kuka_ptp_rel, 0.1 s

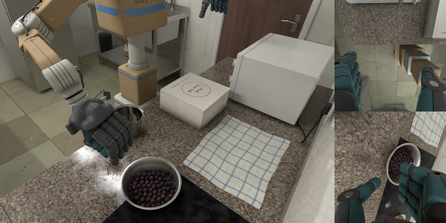R joints 3 62 79 -104 61 149, 511 -594 149, 47 14 -87, 83 27 49, 47, tips 0 -38 180, 43 35 183, 14 35 183, -14 35 183, -43 35 183. L joints 14 98 142 -74 91 -34, 281 336 385, 0 0 -100, 0 -100 0, 156, tips 0 97 180, 43 -93 183, 14 -93 183, -14 -93 183, -43 -93 183. Torso joints 693. Camera 936 -856 671, -49 62 -61, 77 64 3

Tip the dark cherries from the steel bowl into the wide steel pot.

R: PTP_REL {A1 1.32, A2 -2.20, A3 -2.09, A4 -1.71, A5 0.01, A6 -1.32}
R: GRIP(47.9)
L: PTP_REL {A1 0.02, A2 -0.05, A3 -0.01, A4 -0.01, A5 0.05, A6 0.00}
